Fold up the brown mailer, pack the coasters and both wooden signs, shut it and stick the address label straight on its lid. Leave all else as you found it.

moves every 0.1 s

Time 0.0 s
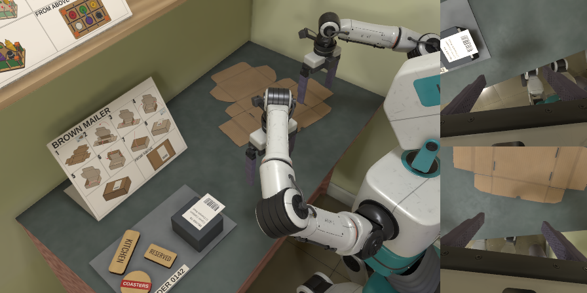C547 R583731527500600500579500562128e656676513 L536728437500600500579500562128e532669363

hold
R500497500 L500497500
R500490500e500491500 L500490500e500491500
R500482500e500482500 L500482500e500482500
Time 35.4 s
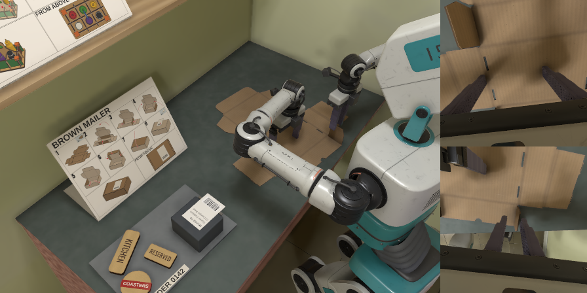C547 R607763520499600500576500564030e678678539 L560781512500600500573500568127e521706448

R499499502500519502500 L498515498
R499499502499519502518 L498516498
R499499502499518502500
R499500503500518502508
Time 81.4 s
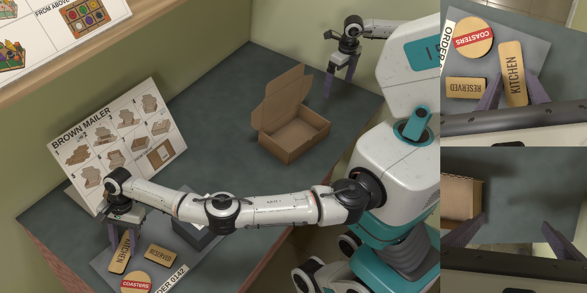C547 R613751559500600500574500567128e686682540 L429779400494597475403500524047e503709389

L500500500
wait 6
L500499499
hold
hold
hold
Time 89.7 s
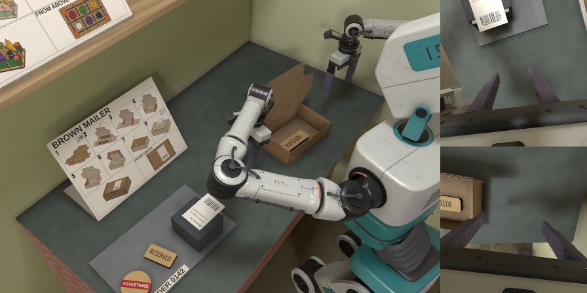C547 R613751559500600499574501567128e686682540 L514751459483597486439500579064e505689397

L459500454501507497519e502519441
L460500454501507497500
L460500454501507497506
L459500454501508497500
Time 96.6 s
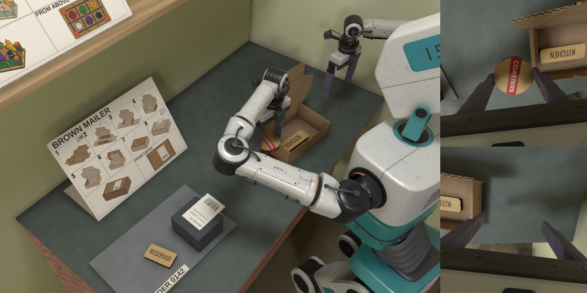C547 R613751559500600500574500567128e686682540 L543751490500600499575501567084e508690420

L545499544
L545499544
L544502543
L539510539
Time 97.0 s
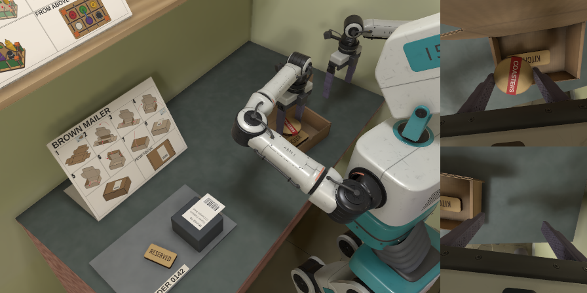C547 R613751559500600500574500567128e686682540 L563752509500600499575500567084e520689444

L531516532
L517513518
L504505506e505499505
hold
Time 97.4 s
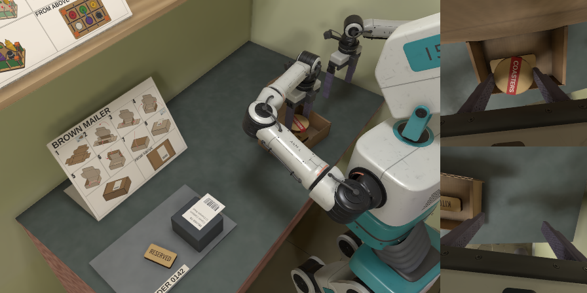C547 R613751559500600500574500567128e686682540 L569756515500600500574500567084e528691453

L499499500
L499503500
L499520500
L499538500
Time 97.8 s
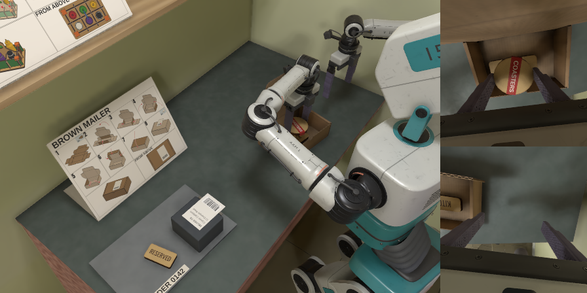C547 R613751559500600500574500567128e686682540 L569762515500600500574500567084e528692453

L500544500
L500540500
L500528500500500500500
L500517500
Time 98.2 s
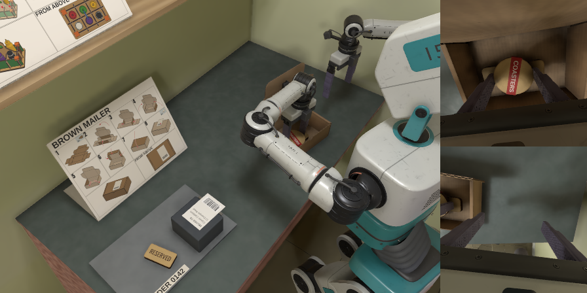C547 R613751559500600500574500567128e686682540 L569777515500600500574500567084e527701454

L500507500
L500502499500500500517
hold
hold
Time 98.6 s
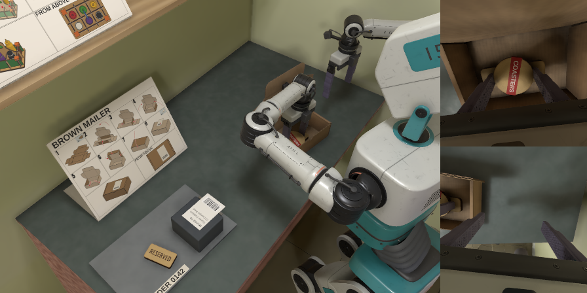C547 R613751559500600500574500567128e686682540 L569778515500600500574500567085e527702454

hold
hold
hold
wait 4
L500476501
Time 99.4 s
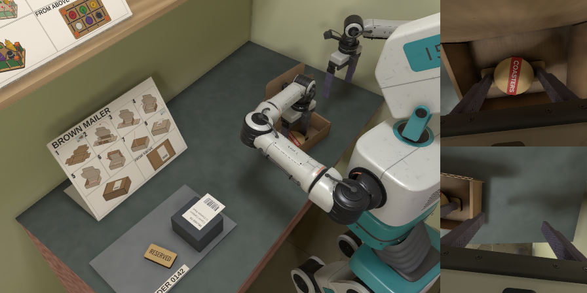C547 R613751559500600500574500567128e686682540 L569777515500600500574500567101e527702454

L499453500
L496444496
L491448490
L477463477e483479475
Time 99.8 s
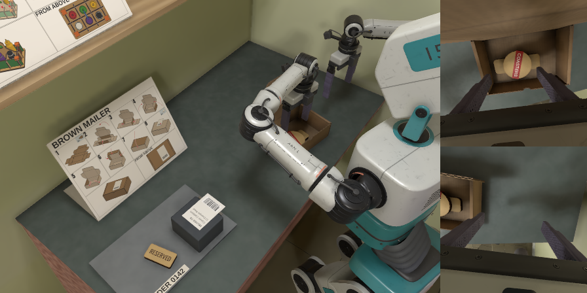C547 R613751559500600500574500567128e686682540 L566754512500600501575500567101e526691450

L463480464
L454492456
L453498454
L453500454
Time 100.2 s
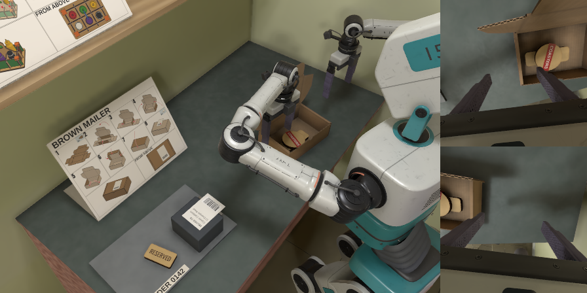C547 R613751559500600500574500567128e686682540 L546751493500600501574499567101e512690430

L453501454
L453501454499499501500e484506444
L453501453e489506442
L454501453500497502500
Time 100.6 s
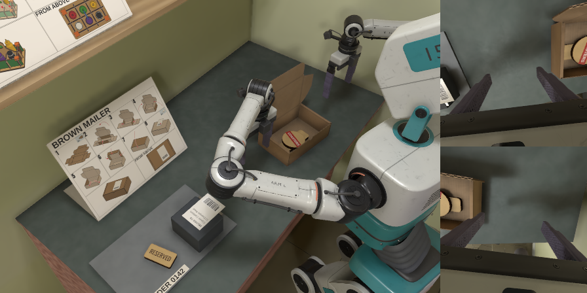C547 R613751559500600499574501567128e686682540 L526751472499600501574500568101e504693404

L454501453501495503495
L454500453501494503500
L455500453502493504500
L455500452502493504500
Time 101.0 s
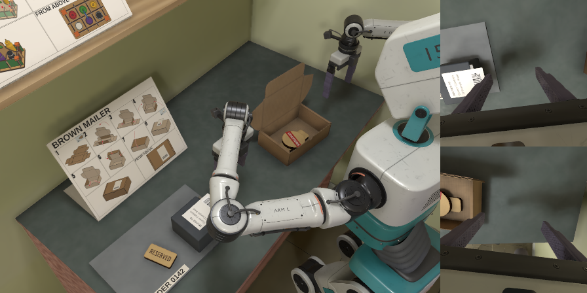C547 R613751559500600499574501567128e686682540 L506751451494600505567500575096e505700378

L455500452502492504494
L455500452502492505500
L455500452502492505500
L455500452502492504500
